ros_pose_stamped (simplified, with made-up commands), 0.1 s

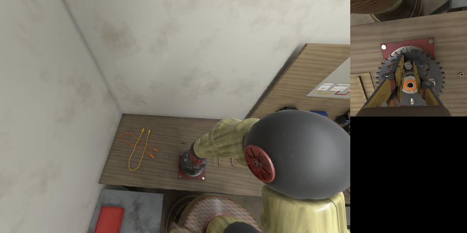R 284 195 137, -1 -1 -100, -20 98 -1, 18. Base. Camera 42 219 975, 53 20 -82, 35 -94 0
pose: {position: {x: 0.2837, y: 0.1947, z: 0.1371}, orientation: {x: 0.100, y: -0.995, z: 0.004, w: 0.003}}
gripper: {position: 0.0179}
base: {forward: 0.0000, left: 0.0000, turn_left: 0.000}

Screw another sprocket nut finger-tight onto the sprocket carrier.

pose: {position: {x: 0.2841, y: 0.1944, z: 0.1376}, orientation: {x: 0.199, y: -0.980, z: 0.000, w: 0.004}}
gripper: {position: 0.0000}
base: {forward: 0.0000, left: 0.0001, turn_left: 0.000}
